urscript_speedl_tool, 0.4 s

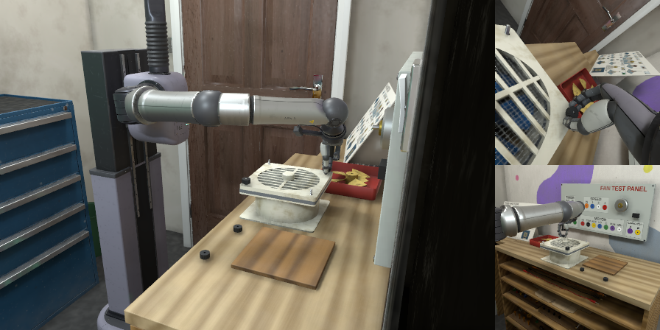R 222 356 1005, 0 100 0, 29 0 96, 18, tips 13 23 104, 20 53 106, 6 54 106, -9 34 55. Base. Camera 463, 0 33 94, 100 0 0

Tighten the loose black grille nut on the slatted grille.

speedl(in_tool([0.000, 0.000, 0.000, 0.00, 0.01, 1.75]), a=5)
rq_move(255)
set_thumb([0.003, 0.031, -0.011])
set_index([-0.003, -0.012, -0.006])
set_middle([-0.002, -0.012, -0.008])
set_ring([0.000, 0.000, -0.007])
set_base([0.000, 0.000, 0.000])
